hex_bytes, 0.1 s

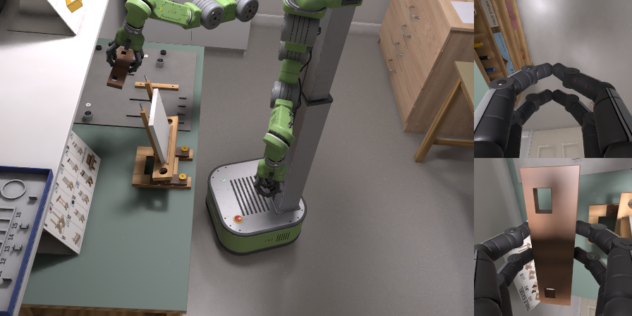R -281 1184 1420, -29 96 0, 95 29 -9, 45, tips 18 -30 146, 18 31 146, -18 31 146, -18 -30 146. L 238 1373 1052, 0 100 0, 98 0 -18, 0, tips 19 5 146, 18 -8 146, -18 -7 146, -18 6 146. Base. Camera 1579, 7 76 65, 100 -10 0

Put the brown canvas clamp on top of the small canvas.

71E89771F7CC7C1804C31800800800800800800800800800800800800800800800800800800FFF800800800800800800800800800800800800800800800
